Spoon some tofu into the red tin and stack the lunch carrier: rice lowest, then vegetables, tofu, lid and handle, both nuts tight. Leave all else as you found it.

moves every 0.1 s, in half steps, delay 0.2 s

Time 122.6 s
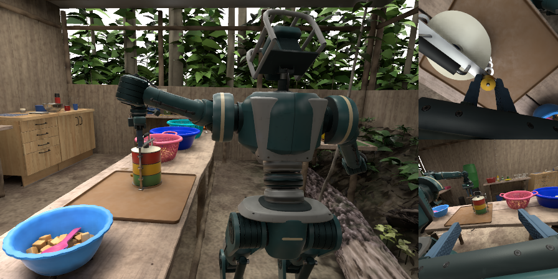C512 R602537558400508500499492600110e662584505 L418568507499600501533501406027e437508434

L499500502500560500500
L499500502500556500500
L499500502500536500500
hold
hold
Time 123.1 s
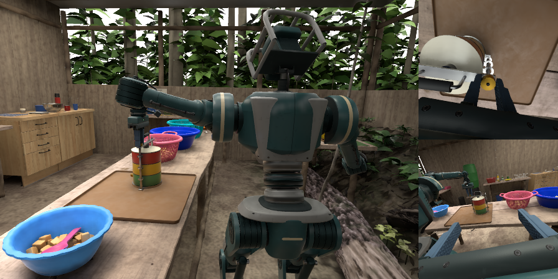C512 R601536558400508500499492600110e662584505 L418568507500600500482500402027e437510434

L502500501500500500510
hold
hold
hold
hold
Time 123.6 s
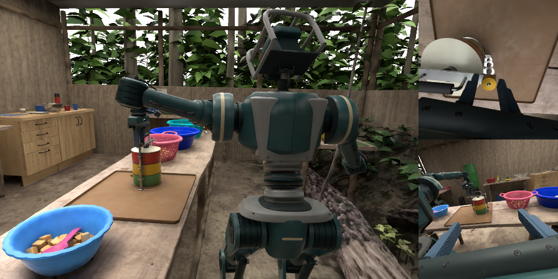C512 R601537558400508500500492600110e662584505 L418568507500600500480500402036e436510434

hold
R500496500 L500496500
R500484500e500484500 L500484500e500490497
R500468500e500468500 L498468499e500472497
R500456500e502458501 L500456500e501460498
R500450500e502456504 L500452500e501460498
R500454500e500458503 L500456500e501460498
R500460500e500460500 L500460500e500462500
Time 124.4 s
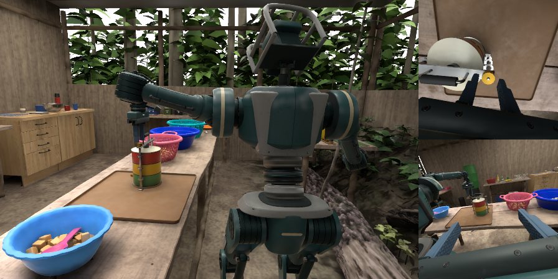C512 R601530558400508500500492600110e662578505 L418561507500600500480500402036e436505434

R500462500e498462499 L500462500e500460500
R500462500e498462499 L500462500e500460500
R500464500e500462497 L500462500e501460498
R500470500e500464494 L500468500e501462498
R500484500e498476493 L500484500e500472500
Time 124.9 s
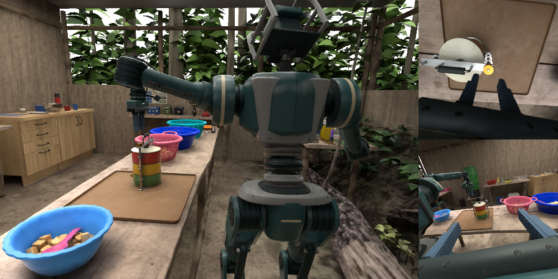C512 R602518558400508500500492600110e662567506 L418550507500600500480500402036e436494434

hold
hold
hold
hold
hold
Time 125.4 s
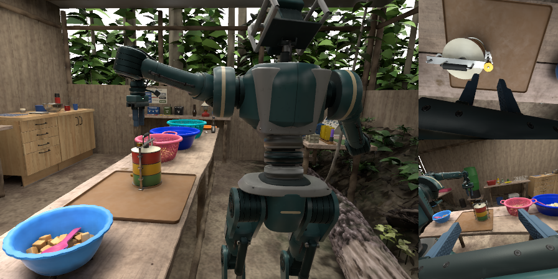C512 R601514558400508500499492600110e662562504 L418546507500600500480500402036e436488434

B506501494
B520502480
B534503467
B541504460
B538504464
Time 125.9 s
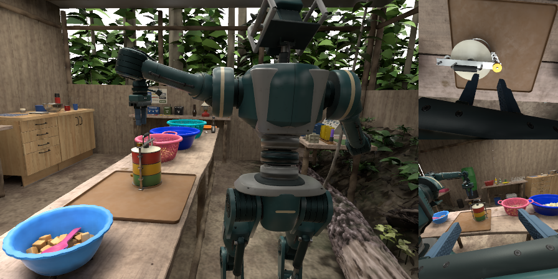C512 R605514561400508504504492600110e662562505 L420545517500600501476501403036e435488441

B525503476
hold
hold
hold
hold
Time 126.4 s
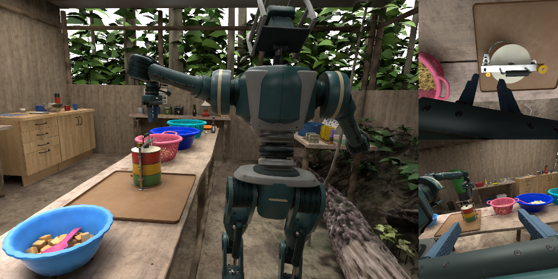C512 R613514572401508513512492599110e666562510 L425546545500600500467500406036e433488471

hold
hold
hold
L492506501500484500503
L481514504500464500500
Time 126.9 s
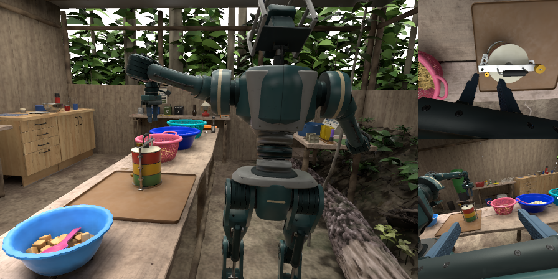C512 R613514571401508513512492599110e666562510 L425545544500600500467500406036e433488469

L471522507500440500500
L462530507500418500500
L458538506500408500500
L457542508500404500500e493506518
L458546509500400500500e492510522
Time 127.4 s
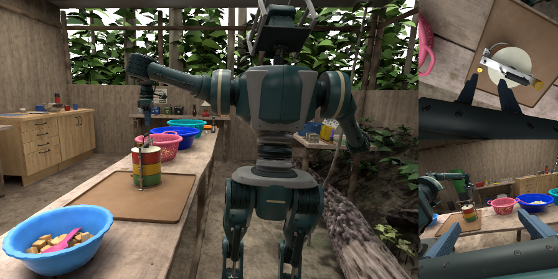C512 R613514571401508513512492599110e666562510 L417551545500600500519500402039e433487472

L461548509502400501500e493508520
L464550506500400503500
L466550506499400502500
L469554505500402500500
L472556505500400500500
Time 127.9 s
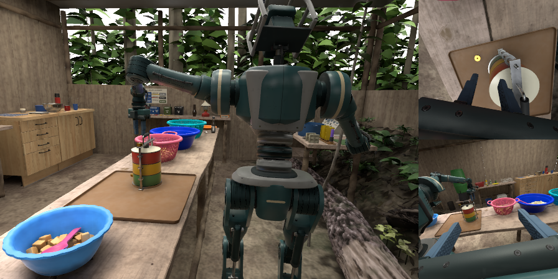C512 R613514571401508513512492599110e666562510 L406565547499600500591501458039e431489478

L473558504500400500500e492520525
L476560503500400500500
L481562504502400501500
L482566503499400502500
L485570503500400500500
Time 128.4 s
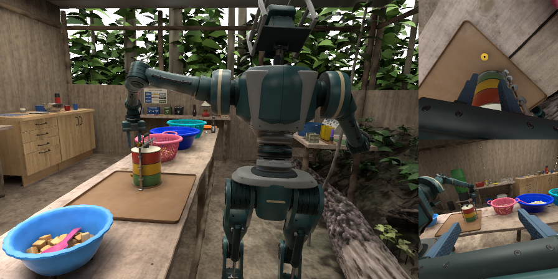C512 R613514571401508513512492599110e666562510 L399581548500600501586500551039e428494486

L489574501500404500500
L492580501500412500500
L494584500500424500500
L498572499499454502500
L500552497499482502500
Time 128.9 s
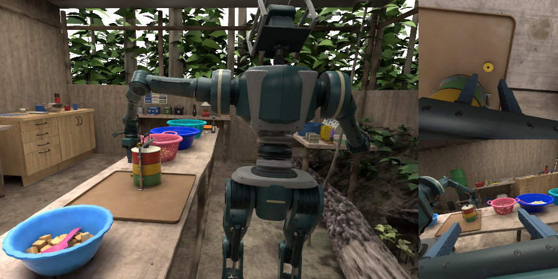C512 R613514571401508513512492599110e666562510 L395602549500600501515499599039e427501496

L500526500
hold
hold
hold
hold
L500518500
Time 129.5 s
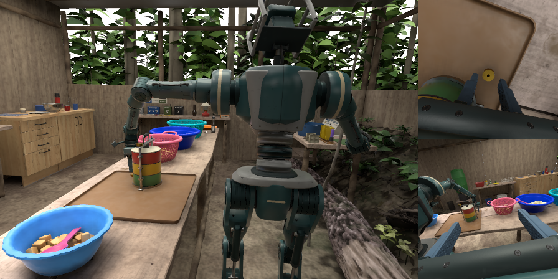C512 R613514571401508513512492599110e666562510 L395611549499600500501500600039e427507502

L503534500501500498500
L503540500
L500536500
L500522500
hold
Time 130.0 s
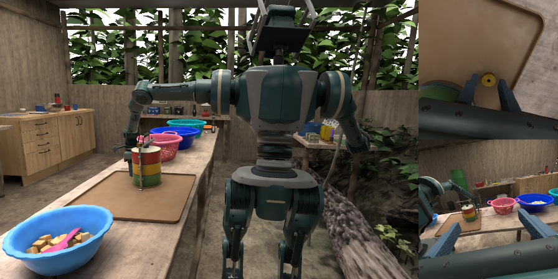C512 R613514571401508513512492599110e666562510 L396618549500600501501499600039e427511504

hold
L500500500500500500461
hold
hold
hold
hold
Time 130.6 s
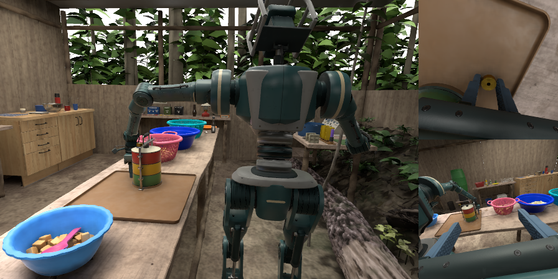C512 R613514571401508513512492599110e666562510 L395620549500600501501499600027e428513505

hold
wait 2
L500478500
L502452501
L500426500
L499410502
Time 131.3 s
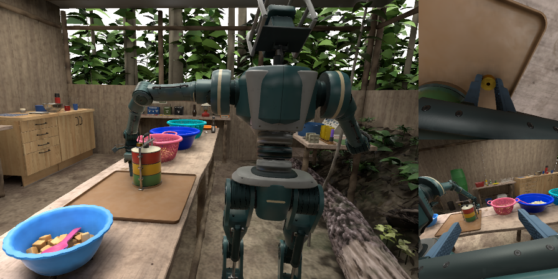C512 R613514571401508513512492599110e666562510 L395616549500600501501499600026e428511505

L499402502500498500500e500454453
L504400501500490500500e502458454
L516404500500468500500e505458457
L528408500498444499500
L540410500498430499500
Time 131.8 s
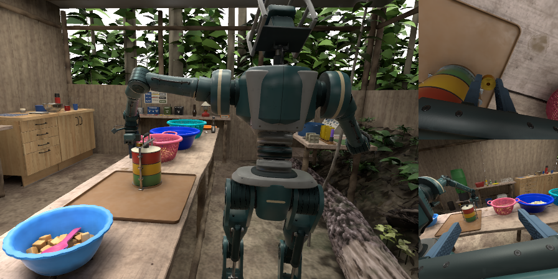C512 R613514571401508513512492599110e666562510 L396591549499600501494499600026e427498493

L548410499498424499500
L554414498500422497500
L557418498500420497500
L559424498498422499500e518462473
L557434498498430499500e517468477
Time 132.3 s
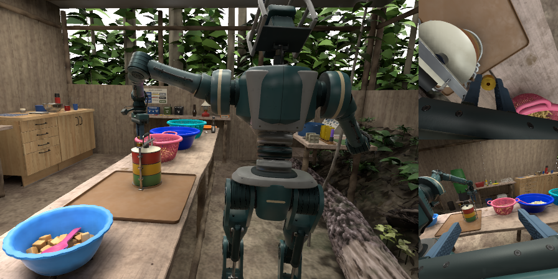C512 R613514571401508513512492599110e666562510 L409566549499600501432498573026e431485483

L548456499500446497500e513476485
L538480498500460497500
L521506500500474500500
L510524501500486500500
L503520500
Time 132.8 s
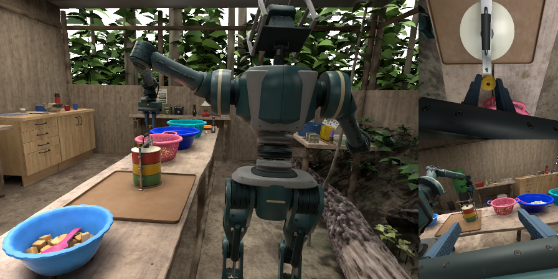C512 R613514571401508513512492599110e666562510 L421554548499600501404499528026e435477478

hold
hold
hold
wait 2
L500512497
L498526493
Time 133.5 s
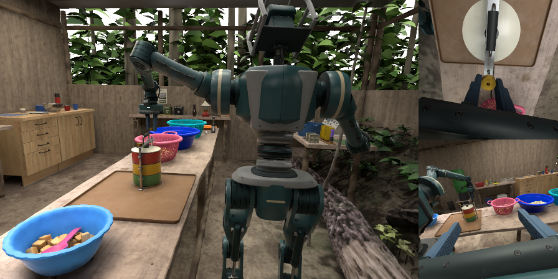C512 R613514571401508513512492599110e666562510 L422557548499600501403499525026e435477479

L500526497
L502520504
hold
L499504502
hold
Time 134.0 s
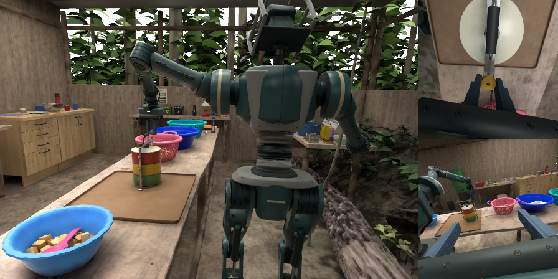C512 R613514571401508513512492599110e666562510 L422562548499600501403499525026e434478480

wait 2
L500502500
L499504502500502503500
L500504503
L500504503500500500500
L502506501
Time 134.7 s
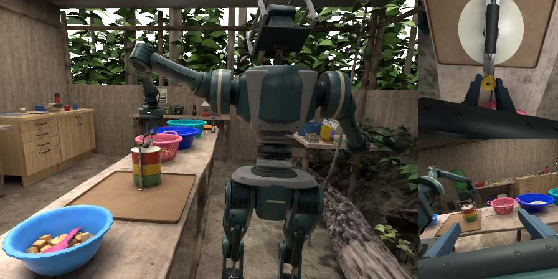C512 R613514571401508513512492599110e666562510 L422563548498600501403498525026e434478480

L501510498
L501510498
L500510500
L500510500
L500508500
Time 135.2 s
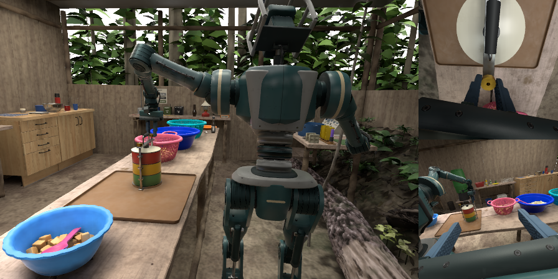C512 R613514571401508513512492599110e666562510 L422565549498600501403498525026e434479481

L500504500
hold
hold
hold
hold
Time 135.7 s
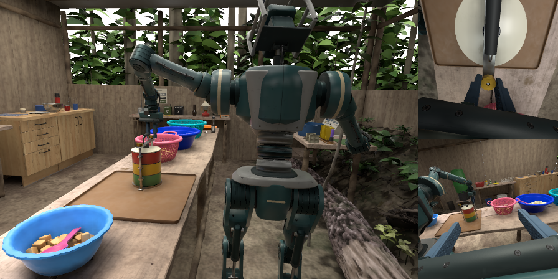C512 R613514571401508513512492599110e666562510 L422567549498600501403498525026e433479482

hold
L500500500500548500500
L500500500500596500500e495516493
L498500499499614502500
L497500500499614502500
L497500500499614502500
L497500500499614502500e495516493
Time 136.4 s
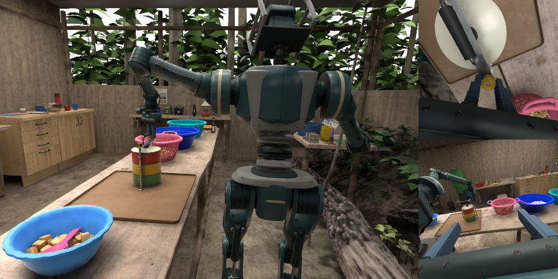C512 R613514571401508513512492599110e666562510 L422567549498600501433498574026e433481481

L496500502499614502500
L496500502500614503500
L496500502500614503500
L496500502499616502500
L496500505499616502500e496516499
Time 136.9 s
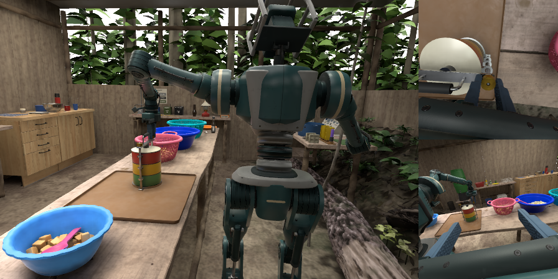C512 R613514571401508513512492599110e666562510 L422567549498600501534500594026e432484479

L496500505500614503500
L496500505502616501500
L496500505502614501500
L498500506500614503500
L498500506500614503500e497512497
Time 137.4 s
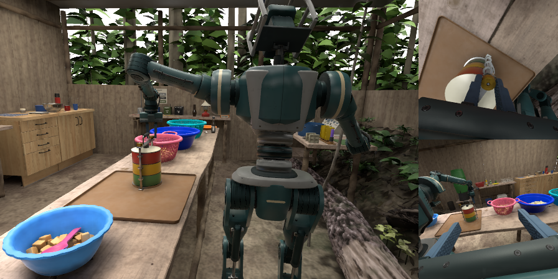C512 R613514571401508513512492599110e666562510 L422567548499600500599501512026e431487479

L498500506502614501500
L498500506502616501500
L500498506502614501500
L500498506500614500500
L500498506500614500500e497512497
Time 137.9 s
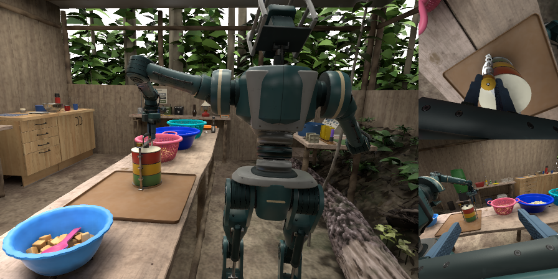C512 R613514571401508513512492599110e666562510 L422567549498600500557501418026e431489478

L500498506502616501500
L502498504502616501500
L500498503499614502500
L500498503499614502500e498510499
L500498503500600500510
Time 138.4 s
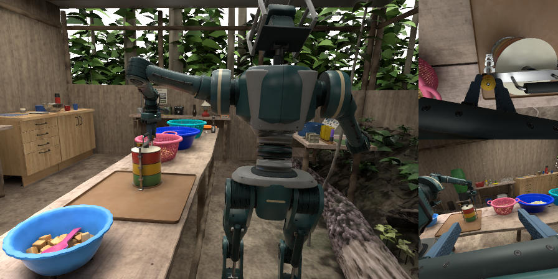C512 R613514571401508513512492599110e666562510 L422567549498600501453500412026e430490477

L500498503500518500508
L500498503502430501500
L499500502500392500500
L498500499501386498500e500500500
L500502500501384498500
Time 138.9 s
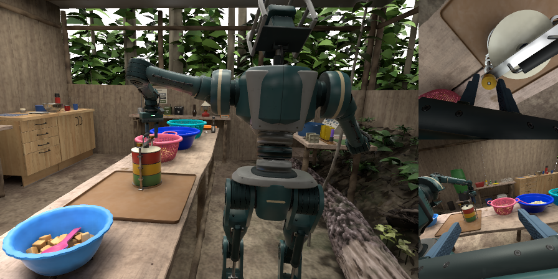C512 R613514571401508513512492599110e666562510 L422567549498600501425499434034e430491477

L500500500500384500500
L500500500500384500500
L500500500501384498500
L500500500503384500500e501496498
L500500500500386500500
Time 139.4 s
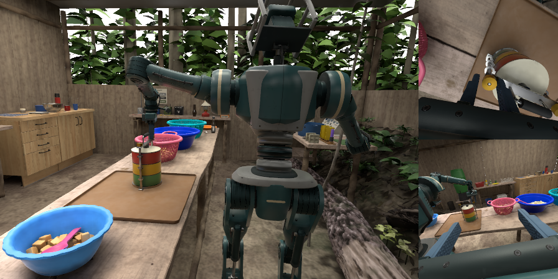C512 R613514571401508513512492599110e666562510 L422567549498600501524501403034e431489478

L500500500500384500500
L500500500501384498500
L500500500503384500500e501496498
L500500500500386500500
L500500500500386500500
